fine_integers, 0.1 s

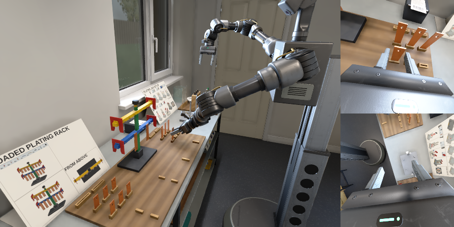R 561 -339 477, 4 38 -92, 100 -8 1, 76. L 650 92 86, 82 -1 -57, -2 -100 0, 41. Base. Camera 260 1186 654, 33 -87 -36, -93 -36 1
56059,-33856,47679,-20905,-19344,-4227,7641,65041,9222,8619,27776,-237,14517,4053,0,0,0

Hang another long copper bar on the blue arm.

56072,-33857,47674,-20906,-19343,-4223,7641,65033,9218,8627,27776,-239,14511,53,1,0,-6
